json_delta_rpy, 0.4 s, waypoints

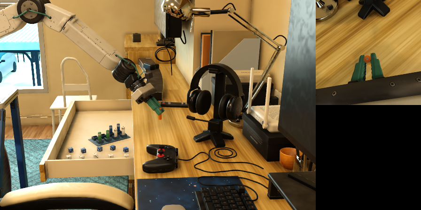R 12 -907 175, -36 -63 -69, -87 49 0, 13. Camera -1417 -785 651, 95 -8 -30, -8 -100 0

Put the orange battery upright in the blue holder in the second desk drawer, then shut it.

{"arm": {"position": {"x": 65.5, "y": 142.4, "z": 14.8}, "rotation": {"roll": 0.2, "pitch": 0.2, "yaw": 0.8}, "grip": 0.00}}
